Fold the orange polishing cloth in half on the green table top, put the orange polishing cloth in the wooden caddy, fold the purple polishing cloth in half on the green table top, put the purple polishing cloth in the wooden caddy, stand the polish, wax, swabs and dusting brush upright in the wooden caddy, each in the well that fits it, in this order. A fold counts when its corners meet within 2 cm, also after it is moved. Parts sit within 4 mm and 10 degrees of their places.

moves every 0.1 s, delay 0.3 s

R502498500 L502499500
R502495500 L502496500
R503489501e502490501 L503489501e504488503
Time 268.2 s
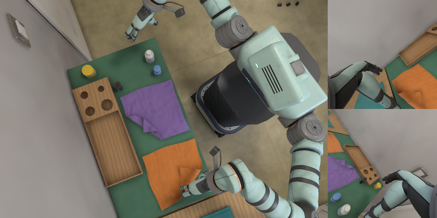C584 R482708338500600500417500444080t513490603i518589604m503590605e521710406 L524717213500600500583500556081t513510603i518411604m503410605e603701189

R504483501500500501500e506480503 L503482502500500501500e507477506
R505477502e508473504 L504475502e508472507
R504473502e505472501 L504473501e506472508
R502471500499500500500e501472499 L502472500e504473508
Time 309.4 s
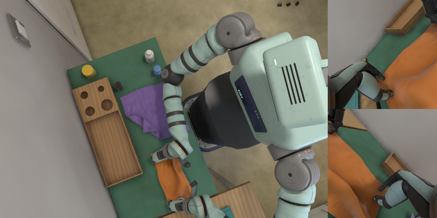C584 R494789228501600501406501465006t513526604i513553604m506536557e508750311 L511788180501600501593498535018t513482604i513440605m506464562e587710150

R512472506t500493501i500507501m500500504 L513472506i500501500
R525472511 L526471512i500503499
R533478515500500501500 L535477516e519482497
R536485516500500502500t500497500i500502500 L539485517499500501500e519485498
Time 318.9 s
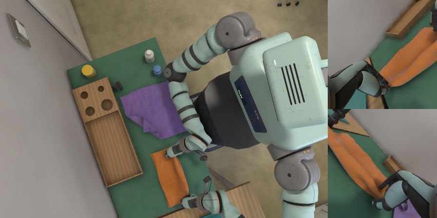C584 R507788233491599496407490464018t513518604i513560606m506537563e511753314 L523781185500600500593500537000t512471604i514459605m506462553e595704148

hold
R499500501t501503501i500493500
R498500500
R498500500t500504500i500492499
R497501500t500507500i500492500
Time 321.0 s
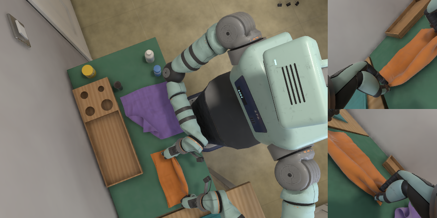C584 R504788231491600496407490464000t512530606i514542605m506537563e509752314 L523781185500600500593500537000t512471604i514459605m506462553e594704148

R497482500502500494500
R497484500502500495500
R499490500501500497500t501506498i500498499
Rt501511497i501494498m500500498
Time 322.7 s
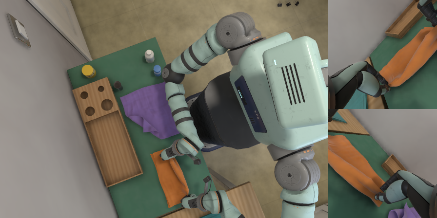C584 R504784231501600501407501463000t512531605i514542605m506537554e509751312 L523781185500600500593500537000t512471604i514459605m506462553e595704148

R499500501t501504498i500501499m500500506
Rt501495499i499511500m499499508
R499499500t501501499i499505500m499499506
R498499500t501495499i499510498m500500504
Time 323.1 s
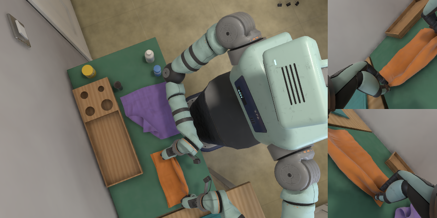C584 R504788231502600501407502463000t512531605i514543605m506537555e509752313 L523781185500600500593500537000t512471604i514459605m506462553e595704148

Rt500499500i499507499
R499498501t500493500i499512499
R499498500t500495500i500506501
R499498500t500491500i500507501e496496498
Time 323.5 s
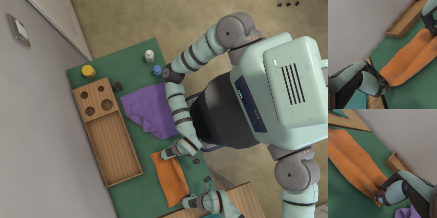C584 R503789231502600501407502463002t513528604i513549604m505537562e509751313 L523781185500600500593500537000t512471604i514459605m506462553e594704148

R499498501
hold
R500495501
R501486501
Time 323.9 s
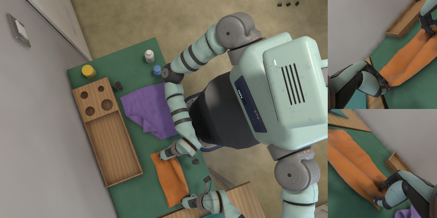C584 R502788231502600501407502463014t513521604i513559605m506537562e508750313 L523781185500600500593500537000t512471604i514459605m506462553e595704148

R505478502
R513475506500500501500
R519478509
R519485508500500502500e510507499
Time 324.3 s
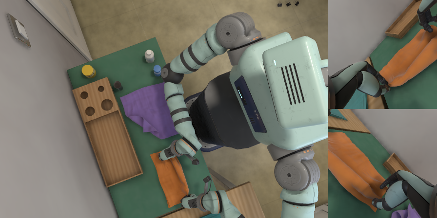C584 R502785231502600501407502463018t513518604i513560605m506537562e508750312 L523781185500600500593500537000t512471604i514459605m506462553e595704148

R514491506
R507496504
hold
hold
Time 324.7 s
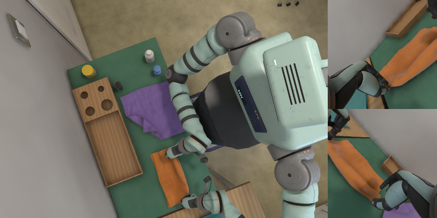C584 R510777233500600500407500463018t513518604i513560605m506537562e512753312 L524781185500600500593500537000t512471604i514459605m506462553e595704148

hold
hold
R494505498499500501500t500495500i500505500
R488512495
R489516496499500501500
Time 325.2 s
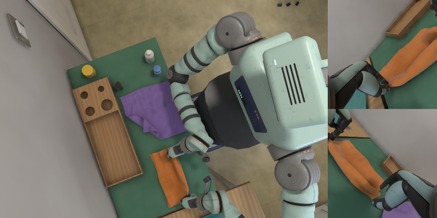C584 R511777234500600501407500463018t513518604i513560605m506537562e513754312 L523781185500600500593500537000t512471604i514459605m506462553e594704148

R494518498
R498518500499500500500
R500515501e496498502
R501508501
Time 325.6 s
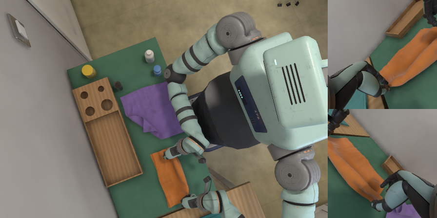C584 R507782232499600500407499463024t512514604i513565605m506537562e510752312 L523781185500600500593500537000t512471604i514459605m506462553e594704148

hold
hold
hold
hold
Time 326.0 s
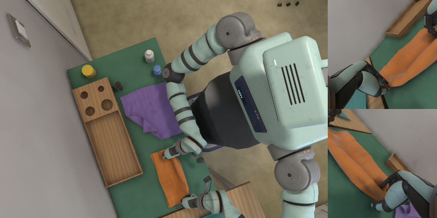C584 R506789232498600499407498463025t512514604i513565605m506537562e509751313 L523781185500600500593500537000t512471604i514459605m506462553e595704148

R499499501t500503500i500498500
R498499501t500505500i500495500
R498499500t500505500
R498499500t500504500i500496500
R498499500t500504500i500496500
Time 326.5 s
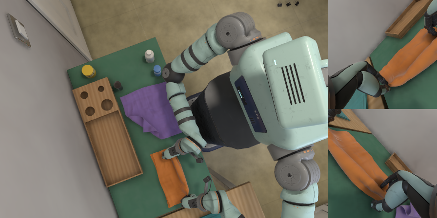C584 R506789232499600499407498463023t513515604i513564605m506537562e509751313 L523781185500600500593500537000t512471604i514459605m506462553e595704148

R498499500t500504500i500496500
R498499500t500504500i500496500
R498499500t500504500i500496500
R498499500t500504500i500496500
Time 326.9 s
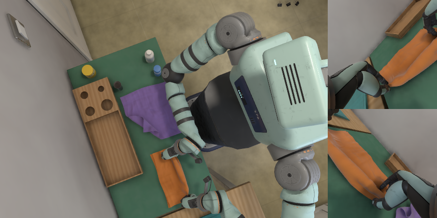C584 R505789231498600499407498463015t513520604i513559605m506537562e508751313 L523781185500600500593500537000t512471604i514459605m506462553e594704148

R498499500t500504500i500496500
R498499500t500504500i500496500
R498499500t500505500i500496500
R498499500t500505500i501496501
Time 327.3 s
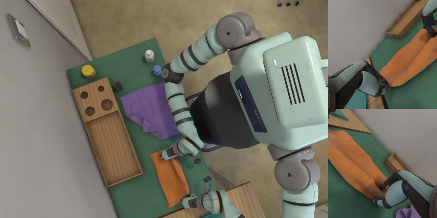C584 R503789231499600499407498463009t513524605i513554605m506537562e508750313 L523781185500600500593500537000t512471604i514459605m506462553e595704148

R498499500t500505500i501496501
R498499500t500505500i501495500
R498499500t500505500i501494500
Rt500506499i501494499
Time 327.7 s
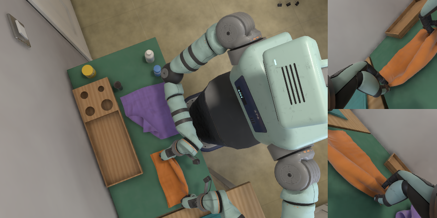C584 R502789230499600499407498463002t513528605i513549606m506537562e508750312 L523781185500600500593500537000t512471604i514459605m506462553e595704148

Rt500507500i501494499
R500498501t500505499i501494498
R500497501t500506498i500495498
Rt500512496i501489496m500500498
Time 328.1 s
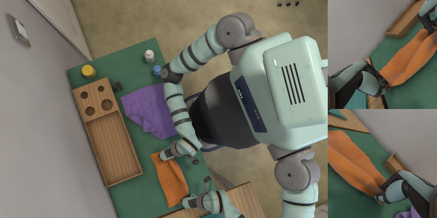C584 R502789230499600499407498463000t513531605i514545606m506537562e507749312 L523781185500600500593500537000t512471604i514459605m506462553e595704148

R500497501t501517494i502485494m500500497
R499490501i503484494
R498483501500500499500m500500497
R498481500t501517494
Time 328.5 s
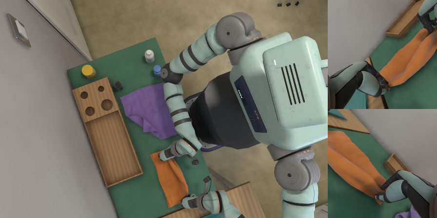C584 R501788230499600499407498463000t512532606i514545606m506537561e507749312 L523781185500600500593500537000t512471604i514459605m506462553e594704148

R498484500m500500497e496494496
R499490500
Rm500500497
hold
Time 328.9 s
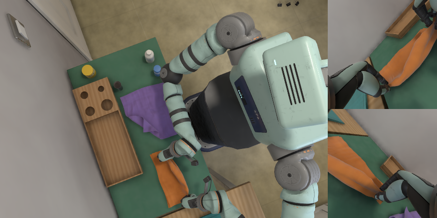C584 R500782229500600499407499463000t512532606i514544606m506537558e507749312 L523781185500600500593500537000t512471604i514459605m506462553e595704148

Rm500500498
R500497501m500500498 L500497501
R499493501 L499489501500501500500
R498487501500501500500m500501498 L497480500
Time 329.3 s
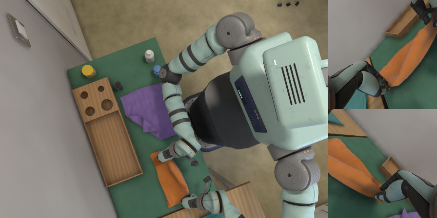C584 R500781229500600499407499463000t512532606i514544606m506537555e506747311 L523781185500600500593500537000t512471604i514459605m506462553e595704148

R497482501m500501499 L495474500e498482499
R496480501 L493470500499501501500
R494479501500501502500 L489469499499501502500
R493479502499501504500 L485470499498501504500
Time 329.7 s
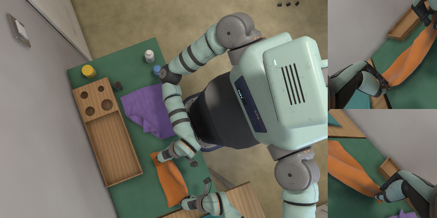C584 R499777229500600499407499464000t512532606i514544606m506538553e506747311 L522775185500600500593500536000t512471604i514459605m506462553e595701148

R492480502498500506500 L482471499497501506500
R490481502497500507500 L480474499497500507500
R492484502498500507500e492492501 L483480499498500506500
R495489502499500505500 L488486500499500505500
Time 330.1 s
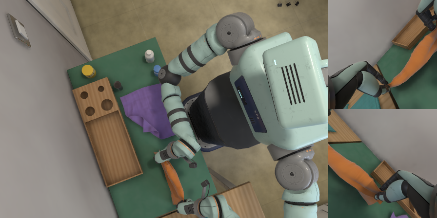C584 R496768229496600498407495465000t512532606i514544606m506538552e505746309 L516762184495600498594505535000t512471604i514459605m506462553e594694148

R498493502 L494492500499500503500
hold
hold
hold
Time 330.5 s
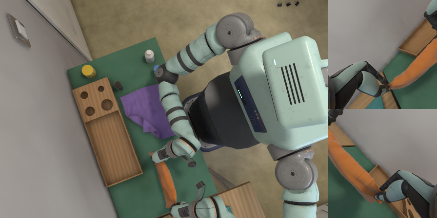C584 R493763229488599496407487465000t512532606i514544606m506538552e502743310 L509755183487599496593513535000t512471604i514459605m506462553e592693148

hold
hold
hold
hold
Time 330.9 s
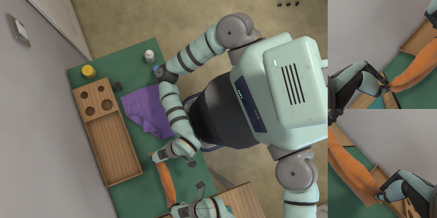C584 R493762229487599496407487465000t512532606i514544606m506538552e502743310 L509755183487599495593514535000t512471604i514459605m506462553e592693148

hold
hold
hold
hold
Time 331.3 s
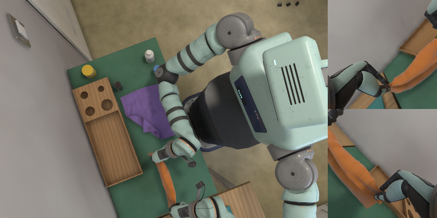C584 R493763230487599496407487465000t512532606i514544606m506538552e502743310 L509755183487599495593514535000t512471604i514459605m506462553e592693148

hold
hold
hold
R499499502499500501500 L499498502
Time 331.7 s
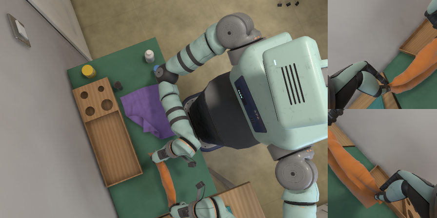C584 R493763230487599496407487465000t512532606i514544606m506538552e502743310 L509755183487599495593514535000t512471604i514459605m506462553e592693148

R490498506 L490498506499500501500
R478498511499500502500 L479498511499500503500
R467498516498500504500 L468498517498500504500
R459498519498500506500e479484528 L460498520498500505500e459516509
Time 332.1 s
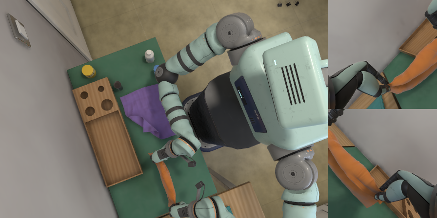C584 R492763230487599495407486465000t512532606i514544606m506538552e502743310 L508755183487599495593514535000t512471604i514459605m506462553e592693148

R456498521498500506500e480482530 L456498521498500506500
R456497521497500505500e484483530 L456498521497500506500
R457497521497500505500e487484528 L457497522497499506500
R457497521498500506500 L457497522498499506500
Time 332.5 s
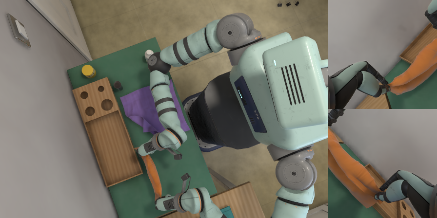C584 R476762236480598493409479465000t512532606i514544606m506538552e495739319 L493755190481598493592521534000t512471604i514459605m506462553e578699150

R456497521498500506500 L457498521498500506500
R456497520497500506500 L456498521498500507500
R456498521497500506500 L456498521498500507500
R457498521498500506500e495486517 L457498521497500506500e468507530
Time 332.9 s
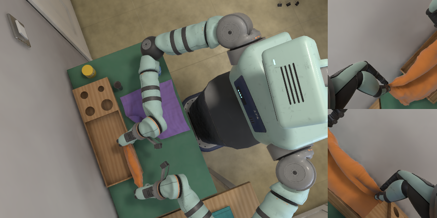C584 R456762245472596490411471466000t512532606i514544606m506538552e489732332 L473754199473596489589529534000t512471604i514459605m506462553e560706159

R459498519498500506500e495487513 L459499519497500506500e470504532
R462500517498500505500 L462501517498500506500
R474506510498500503500 L474506510
R486511503499499502500 L486512503
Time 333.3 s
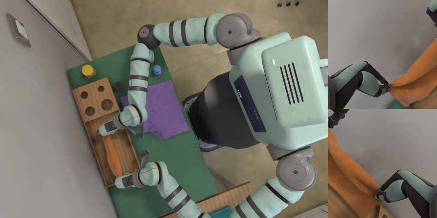C584 R435761254464592486414462467000t512532606i514544606m506538552e487726341 L453754208465593486586538533000t512471604i514459605m506462553e546710171

R496516500 L496518500
R502520500500500500500 L503521500
R508521502501501497500 L511524503501500498500
R512520504502500495500 L517526506503500494500e503509501
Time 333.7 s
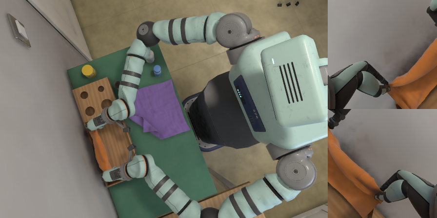C584 R425766258461591484415458467000t512532606i514544606m506538552e486725343 L442759212462591484585541533000t512471604i514459605m506462553e538713181

R513519505502500496500 L519526507504500490500e502505501
R513517505501500497500 L520525507505500487500e501504501
R513514504500500499500 L519522507506500485500
R512512504500500501500e504507504 L517520507506500484500
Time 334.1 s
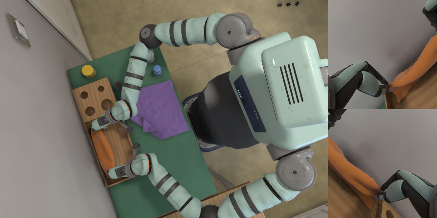C584 R428775259465593486413462467000t512532606i514544606m506538552e488729342 L447770214467594487587535534000t512471604i514459605m506462553e539718182

R512509504499500502500e504506504 L516517506506500484500
R512508505 L515513505506500486500
R511505504 L511507504505500489500
R509503503 L508503503503500492500
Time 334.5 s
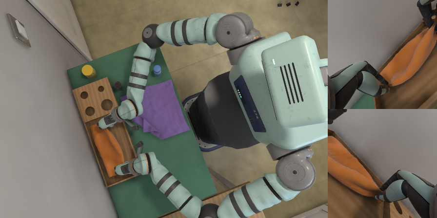C584 R433782261466593486413463467000t512532606i514544606m506538552e490733344 L455781217490599495593511536000t512471604i514459605m506462553e539720183

R505501501
L502499500
L501499500500500499500
hold
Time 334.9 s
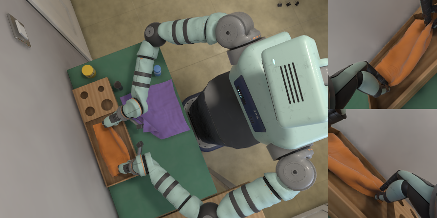C584 R437785262465593486413462467000t512532606i514544606m506538552e492735347 L460785219504600502593495536000t512471604i514459605m506462553e539720184

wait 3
L501499499
R501498499 L501499498
hold
hold
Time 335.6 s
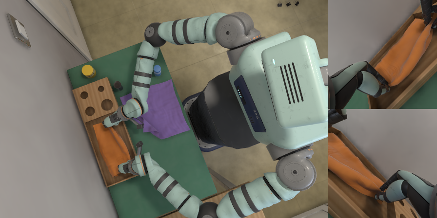C584 R437785262465593486413462467000t512532606i514544606m506538552e493735347 L460785219505600502593494536000t512471604i514459605m506462553e538719184

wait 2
Rt501515495i502487495m500500501 Lt502489497i502509496
Rt501505497i501496498m500499504 Lt501496498i500500499m500501504
Rt500495499i499507500m500498508 Lt500504500i498489501m500500505
Rt500491499i499511499m500500507 Lt500507500i497486500m500502507
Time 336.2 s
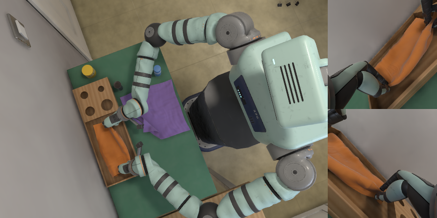C584 R437785262465593486413462467000t512532606i514544606m506538553e493735346 L460785218505600502593494536000t512471604i514459605m506462553e538720184

Rt500490499i499512499m500500505 Lt500508501i498487500m500500506
Rt500494500i499507500 Lt500504500i499493500m500500502
Lm500500502
Rm500500501 Lm500500501
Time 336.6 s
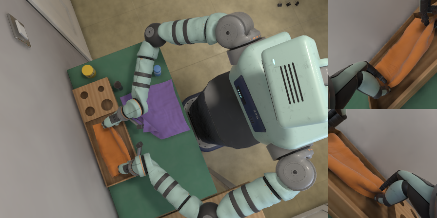C584 R437785262465593486413462467005t512527605i513551605m506537560e493735346 L460785218505600502593494536006t512474604i513448605m506464559e538720184

R500495500501500498500 L501495500500500501500
R500488500503500495500t500501500 L501489500
R499481499504500491500 L501482499500500502500
R498475499506500487500 L501475499499500502500
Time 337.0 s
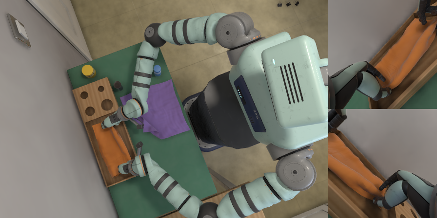C584 R437785262466593486413463467011t512522605i512556605m506537562e493735346 L460785218505600502593494536010t512477604i513444605m506464562e538720184

R497471499507500484500 L501472500499500502500
R498471498506500484500e486470488 L500472499499500502500
R499475498505500487500 L500476500500501502500
R499482499504500490500 L501482500
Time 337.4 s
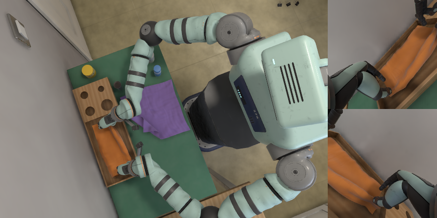C584 R436777262481598493409479465011t512523605i512556605m506537562e489729345 L460777218503600501593497536010t512477604i513444605m506464562e539716182

R500489500503500494500 L501489500500500501500
R501494500
R501497500500500499500 L501498500
L501498500
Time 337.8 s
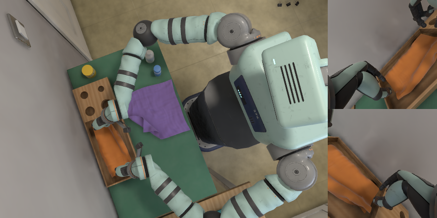C584 R436768261499600500407499464011t512523605i512556605m506537562e484718341 L459768218500600501593500536010t512477604i513444605m506464562e539712179

hold
R499503500 L498503499
R494512499 L493512497499500501500
R490520497 L490520496499500502500e495509510
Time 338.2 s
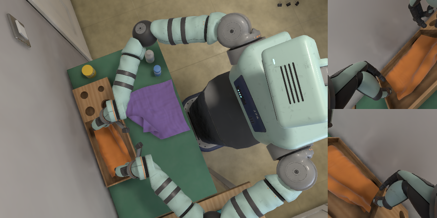C584 R436767261500600500407500464011t512523605i512556605m506537562e484717340 L459767218500600501593500536010t512477604i513444605m506464562e539711179

R488525497500501499500 L488525496499500502500
R491525498 L490524497499500502500
R496521499 L495521498
R500517500 L500518499
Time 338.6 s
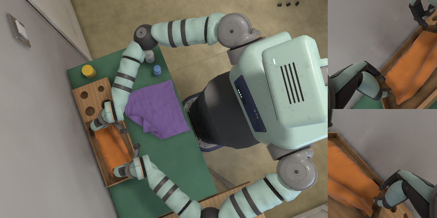C584 R432774261501600500407501464010t512523605i512556605m506537562e484720338 L455774217498600500593502536010t512477604i513444605m506464562e538714181

R501515500 L501516500
R501511500 L502511500
L501504500
hold
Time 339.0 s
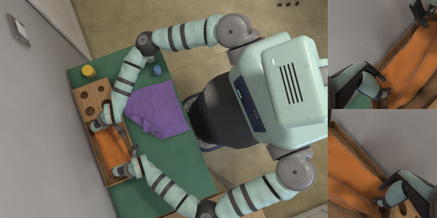C584 R430784260502600500406502465010t512523605i512556605m506537562e486724334 L453784216497600499593503536010t512477604i513444605m506464562e537719186

hold
hold
hold
R502499501 Lt501501501
R504499501 L503499501
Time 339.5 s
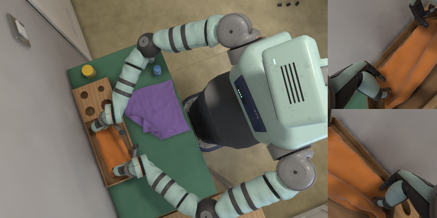C584 R430786260501600500406501465010t512523605i512556605m506537562e486726333 L453786216497600499593503536010t512477604i513444605m506464562e537721187

R505499502 L506499502
R506499503 L507499502
R507499503i501499500 L507499502
R507499503 L507500502
R507499503 L507500502
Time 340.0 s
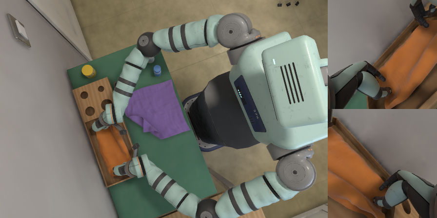C584 R431786260501600500406501465010t512523605i512556605m506537562e487726334 L454786216497600499593503536009t513476604i513444605m506464562e538721186

R507499502i500499500 L507499502t500503500
R507499502 L507499502
Lt500504501
R502497500i500499500 L502497501
